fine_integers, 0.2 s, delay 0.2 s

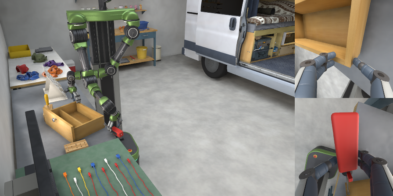R 528 -81 37, 2 -11 -99, 44 -89 11, 34, tips 0 -21 141, 12 30 148, -12 30 148. L 69 -308 110, 44 18 -88, -78 -39 -48, 41, tips 0 29 145, 12 -28 147, -12 -30 147. Base. Camera 2063 -385 1045, -84 32 -43, 36 93 -1
52825,-8145,3696,29489,6822,-152,3424,0,-2136,14126,1152,3004,14814,-1152,2992,14789,6944,-30838,11044,-22950,14328,-4041,4124,0,2934,14522,1152,-2783,14661,-1151,-3017,14693,0,0,0

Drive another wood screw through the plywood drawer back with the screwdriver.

51429,-8817,3208,29293,6785,-453,1918,0,1582,12016,1151,-1083,12914,-1151,-1085,12889,7784,-30150,9569,-23068,14381,-3892,2665,0,192,13594,1152,-2773,14667,-1151,473,13738,-4,-3,-1
